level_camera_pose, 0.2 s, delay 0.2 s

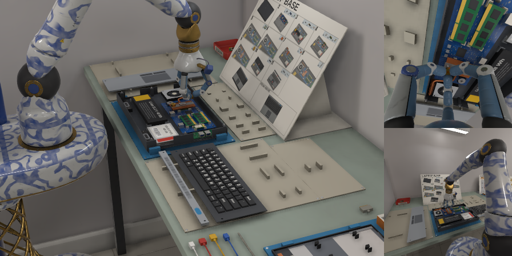R -29 794 1726, 0 100 1, -99 0 -12, 9, tips 0 -13 133, 11 6 133, -10 6 133. Base. Camera 832, -1 46 89, 100 3 0
R493699682500600501401500488009t500500500i500500500m500500500 B500500500

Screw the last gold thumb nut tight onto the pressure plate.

R493701682500600501401500488000t500506495i491495493m509496493
